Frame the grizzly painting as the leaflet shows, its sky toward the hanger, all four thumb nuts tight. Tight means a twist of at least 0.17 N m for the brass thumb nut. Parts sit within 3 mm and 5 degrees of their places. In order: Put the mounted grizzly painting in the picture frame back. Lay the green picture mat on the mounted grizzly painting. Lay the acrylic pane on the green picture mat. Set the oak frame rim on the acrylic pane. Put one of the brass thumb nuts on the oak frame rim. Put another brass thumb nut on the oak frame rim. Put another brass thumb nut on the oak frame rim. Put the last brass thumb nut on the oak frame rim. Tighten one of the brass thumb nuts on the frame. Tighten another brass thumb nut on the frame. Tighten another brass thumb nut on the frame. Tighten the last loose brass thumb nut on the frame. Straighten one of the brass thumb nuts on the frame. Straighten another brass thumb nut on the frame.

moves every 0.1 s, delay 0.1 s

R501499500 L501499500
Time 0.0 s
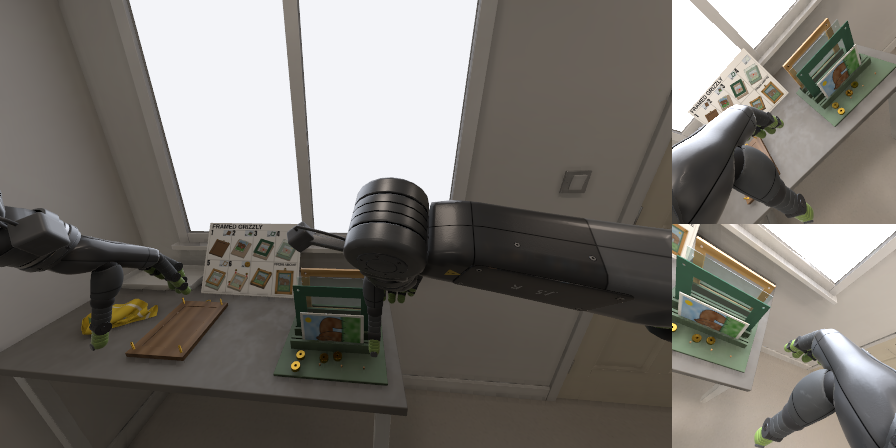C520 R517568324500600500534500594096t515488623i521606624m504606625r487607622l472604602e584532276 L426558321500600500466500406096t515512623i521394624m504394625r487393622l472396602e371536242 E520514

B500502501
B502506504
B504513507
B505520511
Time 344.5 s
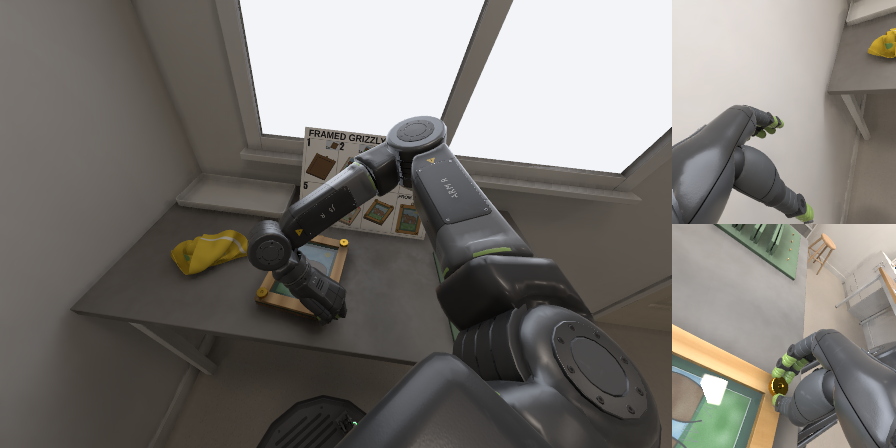C545 R503624306499600500592501460015t510529623i524558625m507559625r490542557l478542551e541547343 L380549223500600500558500418096t515512623i521394624m504394625r487393622l472396602e413527132 E464541

R501499502499522500500
hold
R500499501t516528490m499485493
hold
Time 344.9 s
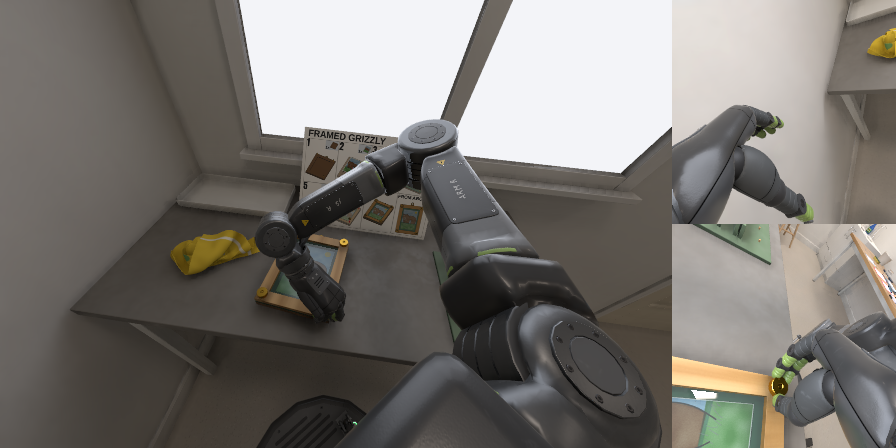C545 R502624306500600499583500444015t510529623i524558625m507559625r490542556l478542551e545548343 L380549223500600500558500418096t515512623i521394624m504394625r487393622l472396602e413527132 E464541

hold
Rt509514496i499493498m498492496
Rt499500500i500499500m499500500
Rt500499500i500501500m500501500
Rt500498500i499501500m500501500
Rt501498500i499502500m500501500
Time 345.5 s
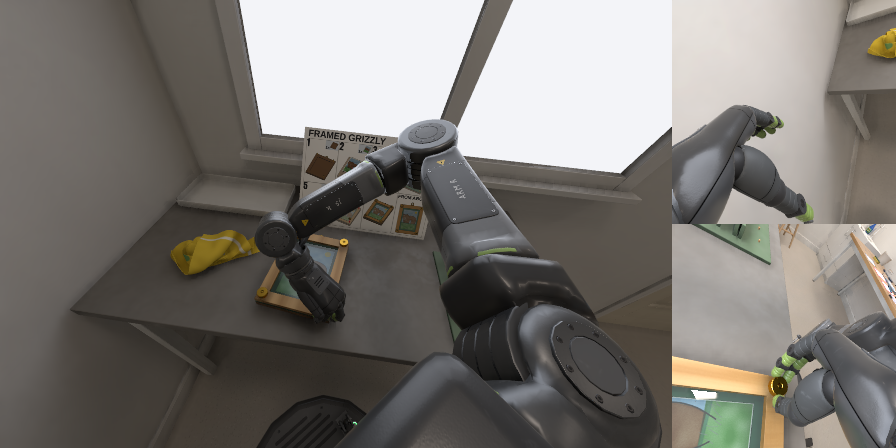C545 R502624306499600499582500443019t509527624i524560625m507561626r490542556l478542551e545548343 L380549223500600500558500418096t515512623i521394624m504394625r487393622l472396602e413527132 E464541

Rt501498500i500502500m500502500
Rt503494500i500509500m500510499r500500503l500498502
Rt504496501r500499504l501497503
Rt504499501m499506500r500497504l500498505
Rm499501500r500499505
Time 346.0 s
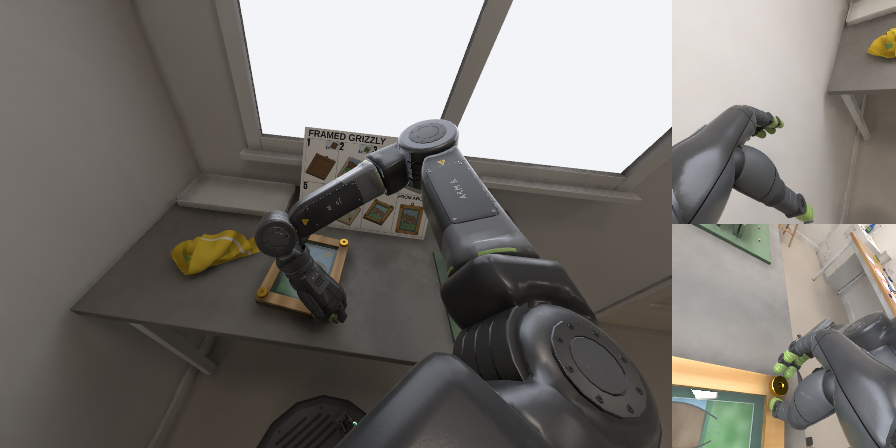C545 R502624306499600499582500443033t512522624i524568625m507570625r490542559l479539553e545548343 L380549223500600500558500418096t515512623i521394624m504394625r487393622l472396602e413527132 E464541

Rt502502500l500500503
Rm500499500r500500504
Rr500500502l501500502
Rr500500502
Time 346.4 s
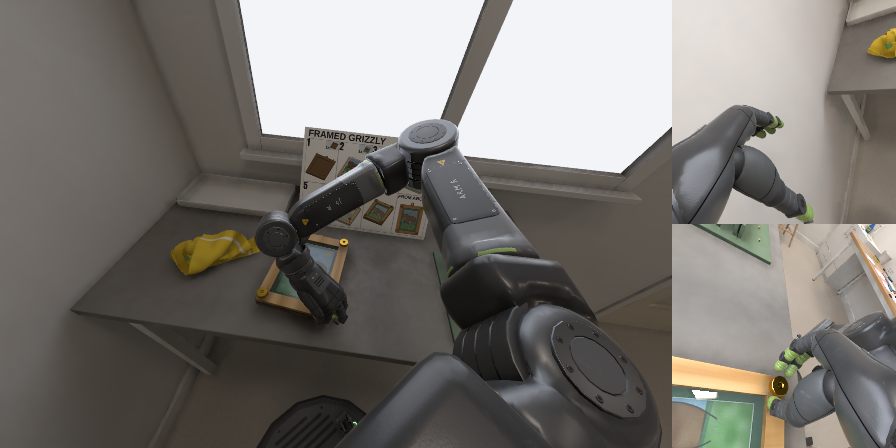C545 R502624306499600499582500443031t515524624i524569625m506570625r490540564l478539557e545548343 L380549223500600500558500418096t515512623i521394624m504394625r487393622l472396602e413527132 E464541

Rl500500502
R501498501
R500491501l500500501
R498483501500499500500
R489481503500494500500e487487498
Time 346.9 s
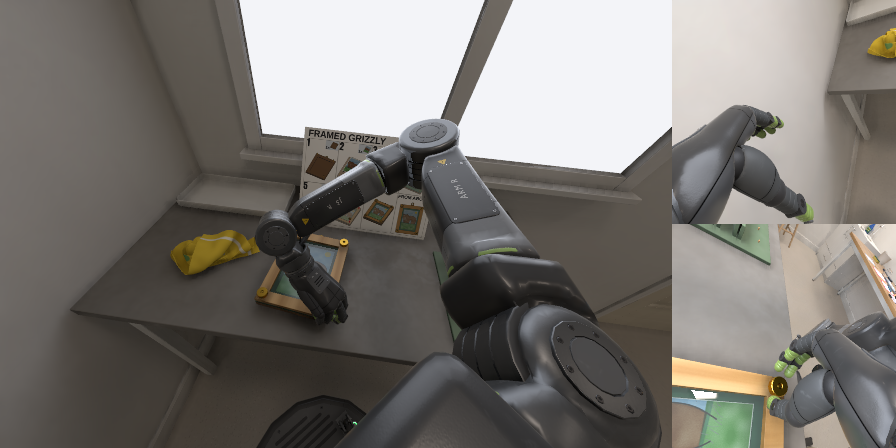C545 R502622306500600499582500443031t515524624i524569625m506570625r490541566l478539559e546546343 L380549223500600500558500418096t515512623i521394624m504394625r487393622l472396602e413527132 E464541

R480484505500488500500
R475489507500483500500
R475492507500482500500
R476494507501481500500
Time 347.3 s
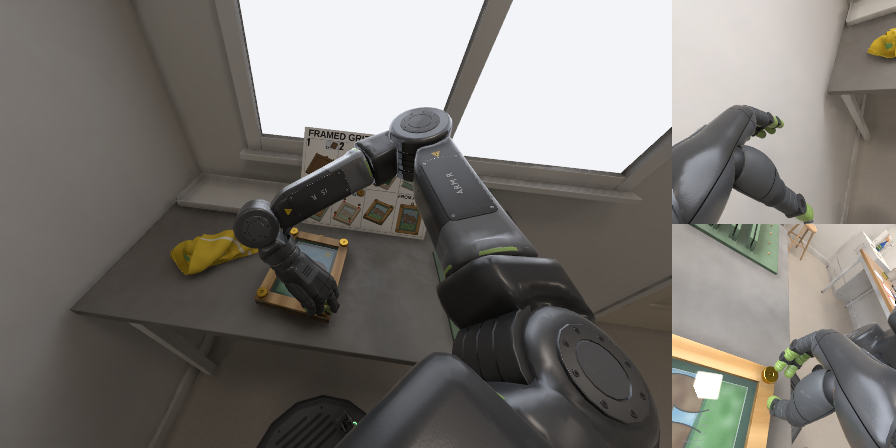C545 R494616309500600499591500459031t515524624i524569625m506570625r490541566l478539559e535542342 L380549223500600500558500418096t515512623i521394624m504394625r487393622l472396602e413527132 E464541

R477495506501481500500
R478497506500482500500
R478498506500482500500e473490491
R478499506500481500500e471485488
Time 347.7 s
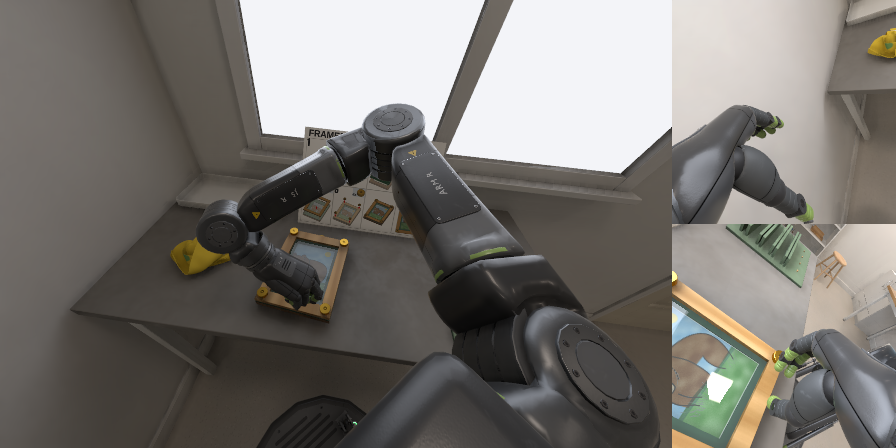C545 R485614311500600499599500484031t515524624i524569625m506570625r490541566l478539559e523541339 L380549223500600500558500418096t515512623i521394624m504394625r487393622l472396602e413527132 E464541

R478499506501481500500e473487488
R477500506501482500500e475495489
R476502507500482501500e476494488
R476503507500483501500e477491487
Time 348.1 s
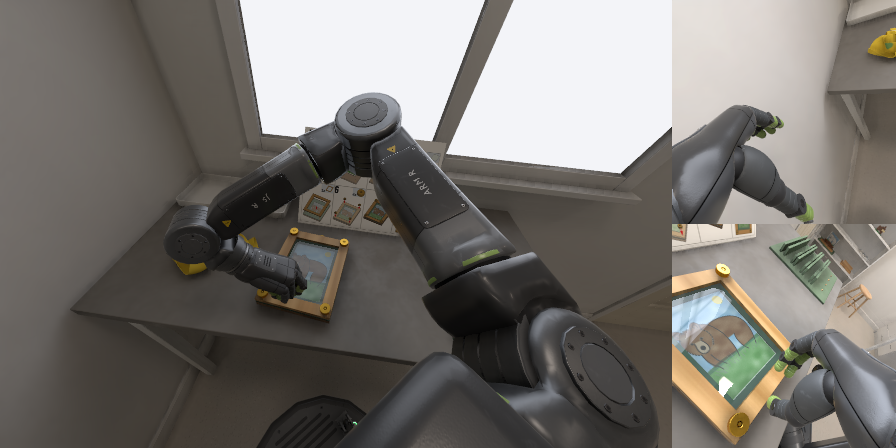C545 R475615313501600500600499510031t515524624i524569625m506570625r490541566l478539559e513537335 L380549223500600500558500419096t515512623i521394624m504394625r487393622l472396602e413527132 E464541

R478505507500485501500e479495488
R482506505500489500500
R486505504501493500500
R493505502
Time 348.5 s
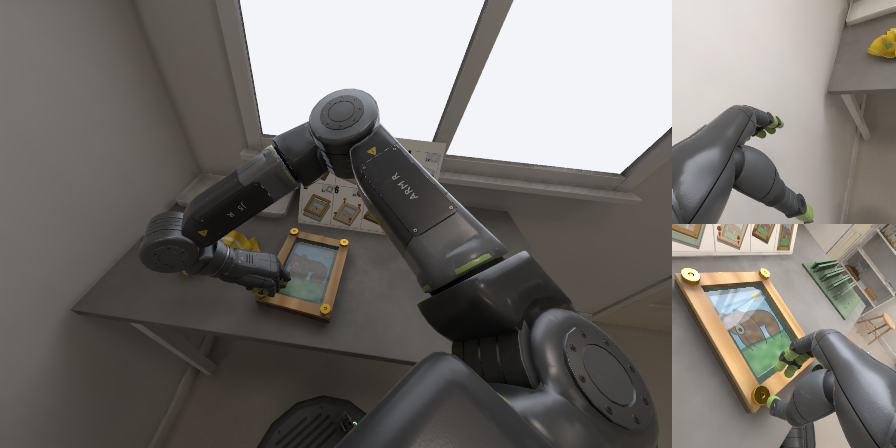C545 R467617316501600500596500528031t515524624i524569625m506570625r490541566l478539559e506537331 L380549223500600500558500419096t515512623i521394624m504394625r487393622l472396602e413527132 E464540

hold
hold
R501499501
hold
hold
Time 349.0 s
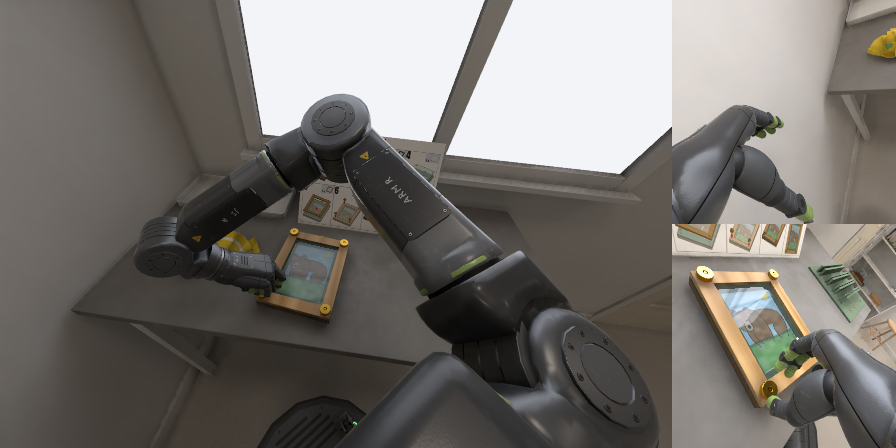C545 R465618317500600501595499530031t515524624i524569625m506570625r490541566l478539559e505537331 L380549223500600500558500418096t515512623i521394624m504394625r487393622l472396602e413527132 E464541

hold
R501506500
R501513500
R501516500
R501514500
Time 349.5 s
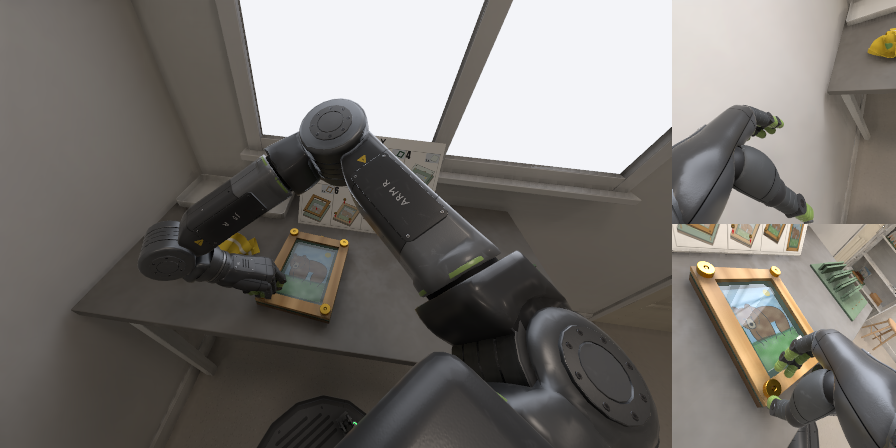C545 R465622317501600501596499530031t515524624i524569625m506570625r490541566l478539559e504540331 L380549223500600500558500418096t515512623i521394624m504394625r487393622l472396602e413527132 E464541

R501508500
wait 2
Rt500503500i500497500m500497500
Rt500505500i500495500m500495500
Rt500505500i500495500m500495500
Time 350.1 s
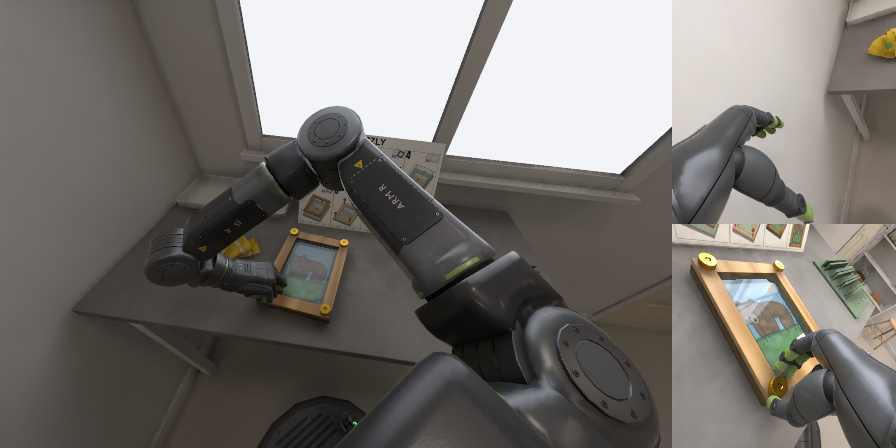C545 R465624316500600501595499530028t515525624i524568625m506568625r490541566l478539559e504541331 L380549223500600500558500418096t515512623i521394624m504394625r487393622l472396602e413527132 E464541

Rt500499500i500495500m500495500
Rt500499500i500495500m500495500
Ri500495500m500495500
Ri500495500m500495500
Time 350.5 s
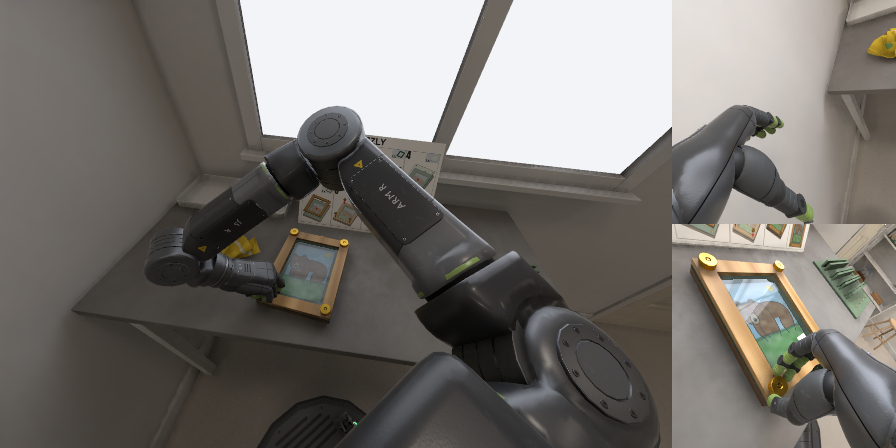C545 R465624316500600501595499530021t515525625i524561625m506562626r490541566l478539559e504541331 L380549223500600500558500418096t515512623i521394624m504394625r487393622l472396602e413527132 E464541

Ri500494500m500499500
Rt501506499i499498499m500497499
Rt502518495i498494497m500493496r500500498l501500498
Rt502523493i498491496m499490495r500500497
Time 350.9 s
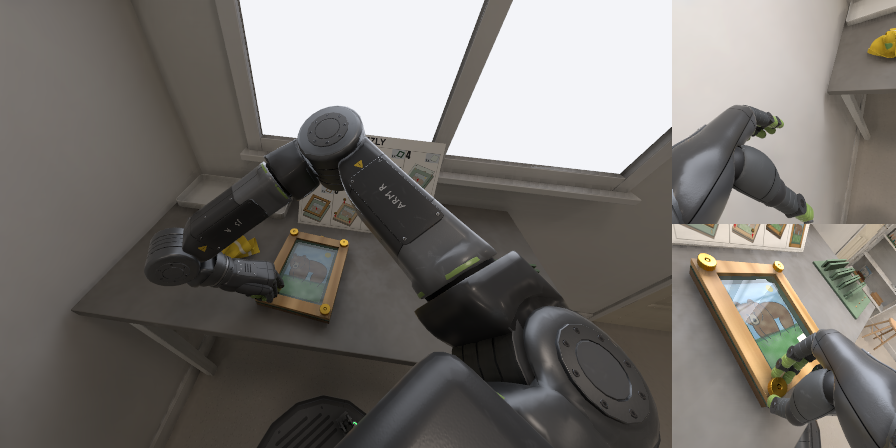C545 R465624316500600501595499530018t515526625i524559626m506560626r490541566l478539559e504541331 L380549223500600500558500418096t515512623i521394624m504394625r487393622l472396602e413527132 E464541

Rt502521494l501500497
Ri498490496m499489495r500500497
Rr500500497l501500497
Rt501521493i498489496
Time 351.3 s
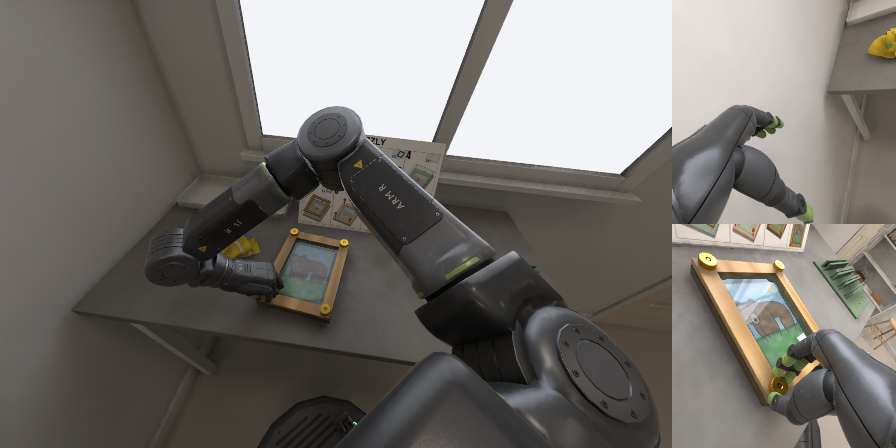C545 R465624316500600501595499530016t515528624i524558625m505559625r490540562l479539556e504541331 L380549223500600500558500419096t515512623i521394624m504394625r487393622l472396602e413527132 E464541

Rr500500497l500500498
Rt501522493l500500498
Ri497489496r500501497
Rt501523492m500489495l500501498
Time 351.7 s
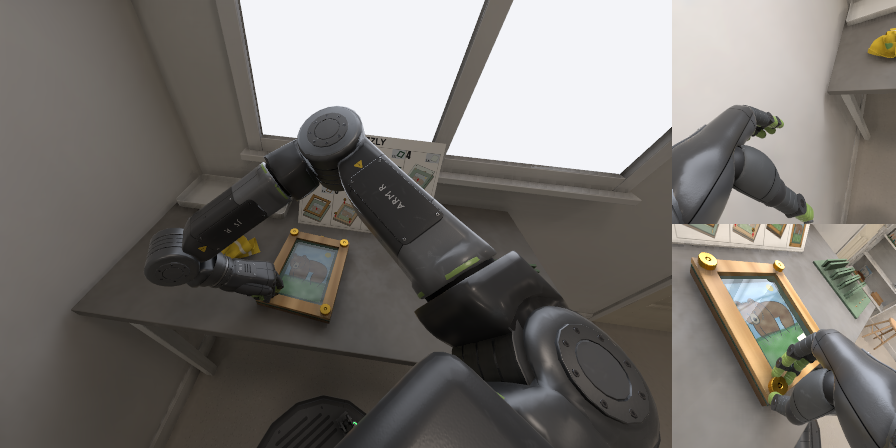C545 R465624316500600501596499530015t515528624i524558625m505559625r490541558l479539553e504541331 L380549223500600500558500418096t515512623i521394624m504394625r487393622l472396602e413527132 E464541

Ri497488495
Rt501524492r499501499l500501499
Ri498487495l500501499
R501499500500510500500t502525491m500488495r500501499
R501499500500527501500t502526491i497487495r500501499l500501499
R501499500499537501500t502528490i496486495m500488494r500501499
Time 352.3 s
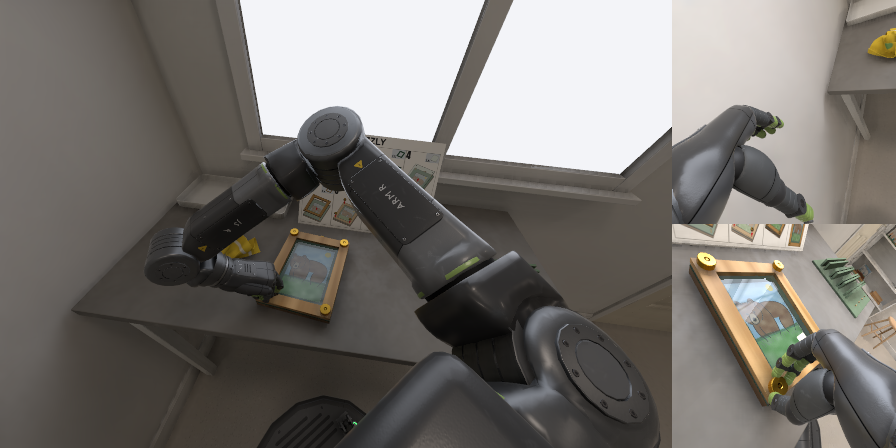C545 R465624316500600501598499521014t514529624i525558625m505558625r490542556l478541551e505543332 L380549223500600500558500418096t515512623i521394624m504394625r487393622l472396602e413527132 E464541

R501499500499535500500
R501499499499525500500t508527490m501486493
R501499499500512500500i498488495
Rt514527490
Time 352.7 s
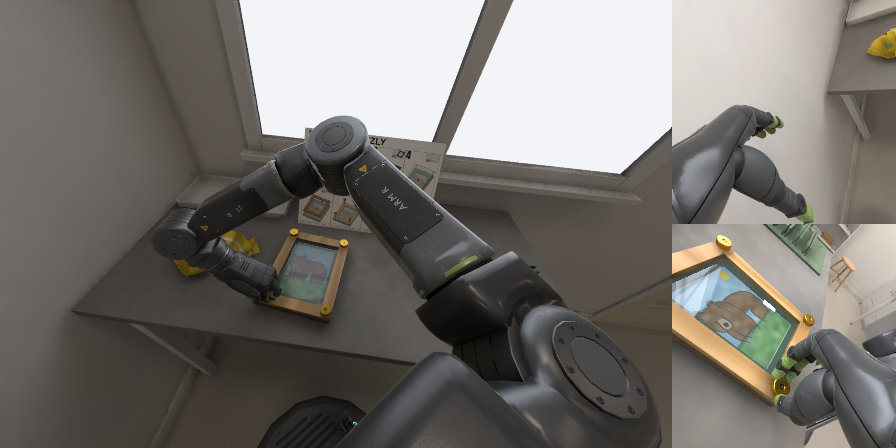C545 R465624316501600500598499479014t507529623i524556625m507560626r490543556l478542551e507545333 L380549223500600500558500418096t515512623i521394624m504394625r487393622l472396602e413527132 E464540

hold
hold
R501499500500513501500t515527490m497484492
R501499500500523501500
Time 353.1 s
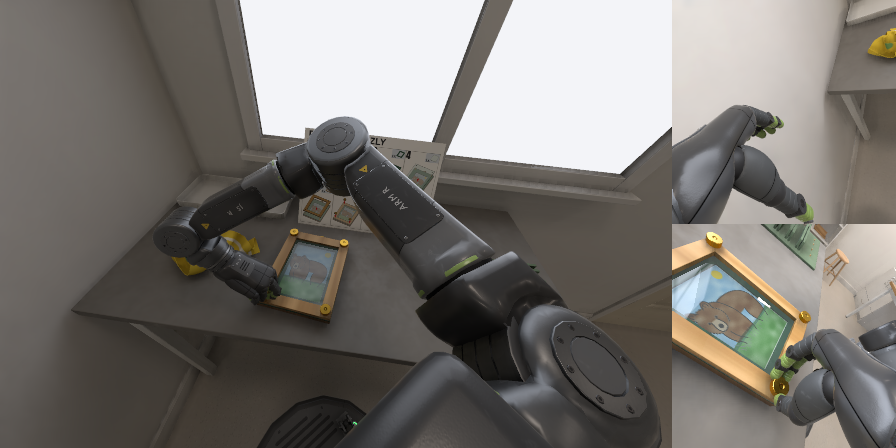C545 R465624316501600500597499478013t508530623i525556625m508560626r490543556l478542551e508546334 L380549223500600500558500419096t515512623i521394624m504394625r487393622l472396602e413527132 E464541

R501499500500520500500
Rt517527490i496488495
hold
hold
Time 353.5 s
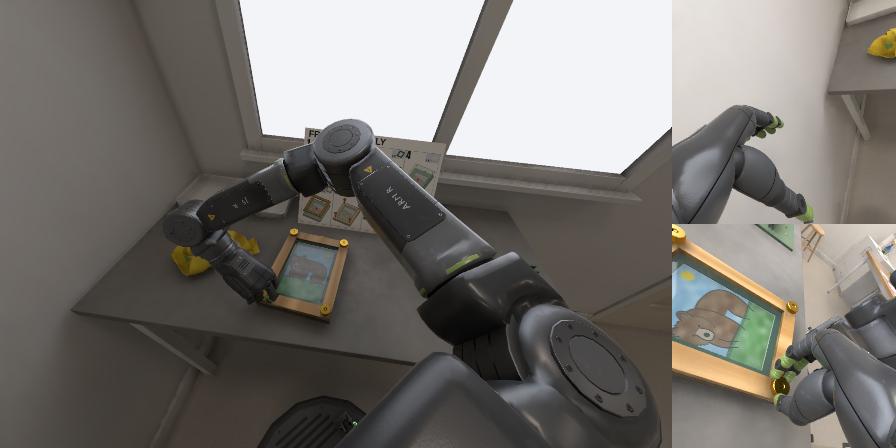C545 R465624316501600500590499457013t508530623i525555625m505560625r490543556l478542551e509547334 L380549223500600500558500418096t515512623i521394624m504394625r487393622l472396602e413527132 E464541

Rt509514496i497494497m500492496
Rt499500500i500499500m500499500
Rt499499500i500501500m500501500
Rt500499500i500501500m500501500
